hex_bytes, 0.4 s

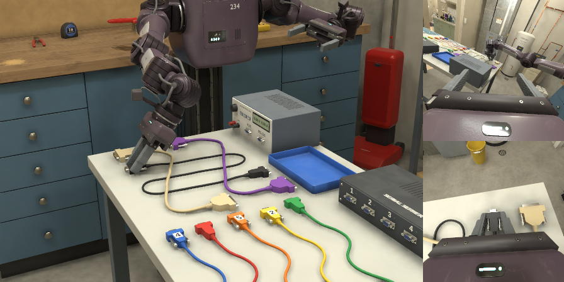R -195 547 1215, -58 79 -21, -35 0 94, 31. L 273 360 1662, -71 7 -70, -70 -24 68, 110. Camera 564, -1 38 93, 100 3 0

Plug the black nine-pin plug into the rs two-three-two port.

9727AC7F58DB81E6FAFFF7FF7FD7FD800800800000
